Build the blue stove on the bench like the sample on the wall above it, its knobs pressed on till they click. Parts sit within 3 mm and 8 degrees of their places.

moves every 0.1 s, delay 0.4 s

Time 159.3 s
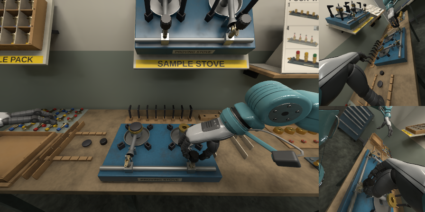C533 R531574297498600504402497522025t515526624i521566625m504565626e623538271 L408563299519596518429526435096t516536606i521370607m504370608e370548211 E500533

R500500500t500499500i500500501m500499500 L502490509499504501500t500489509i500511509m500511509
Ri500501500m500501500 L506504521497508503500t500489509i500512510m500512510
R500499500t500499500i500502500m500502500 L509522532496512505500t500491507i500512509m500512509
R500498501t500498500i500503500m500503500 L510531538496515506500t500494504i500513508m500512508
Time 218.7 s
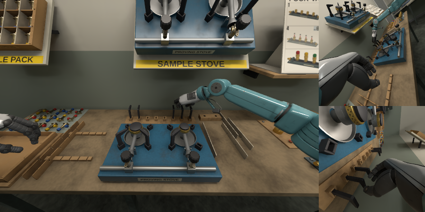C533 R538581377500577564400500500027t515526625i522568625m504568626e601548290 L408564298520597517429526435022t515472624i521435625m505435625e370549211 E500533

R501505499
R501509499t500505500i500496500m500494500
R501512499t500505500i500496500m500495500
R501513499t500505500i500496500m500495500
R501512499t500505500i500496500m500495500
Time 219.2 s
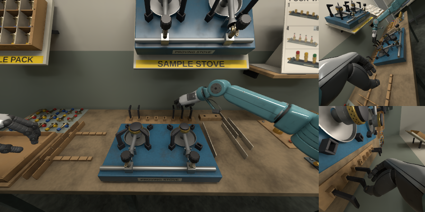C533 R538582377500576564400500500022t515529625i522566625m504565625e601549290 L408564298520597517429526435022t515472624i521435625m505435625e370549211 E500533

R500508500t500505500i500495500m500495500
R500504500t500505500i500495500m500495500
R500502500t500500499i500495500m500500499
R500502500t500503499i499499500m500498499
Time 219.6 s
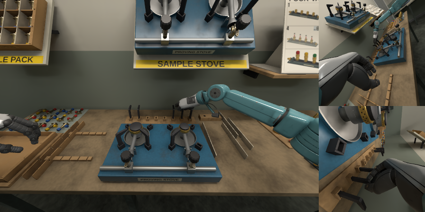C533 R538587377500576564400500500011t515534625i522561625m504559625e602551290 L408564298520597517429526435022t515472624i521435625m505435625e370549211 E500533

Rt501508498i499498499m500497499
Rt501512497i499495498m500496499
hold
Ri500494498m501495498
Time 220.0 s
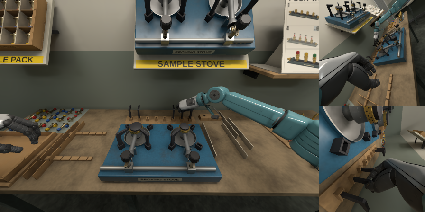C533 R538589377500576565400500500006t515536625i522557626m504556625e602552289 L408564298520597517429526435022t515472624i521435625m505435625e370549211 E500533

R500499500
R500494500
R500488500
R500482500501499500500
R500479497502498500500
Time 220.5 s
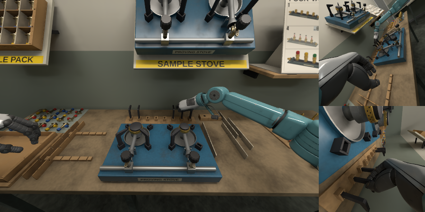C533 R538589377500576564400500500004t515538625i521557626m504556626e602552289 L408564298520597517429526435022t515472624i521435625m505435625e370549211 E500533

R502471487504496501500e514488493
R504463475506492502500e524487486
R506464464506488502500e529492480
R507471457504485502500e528497478
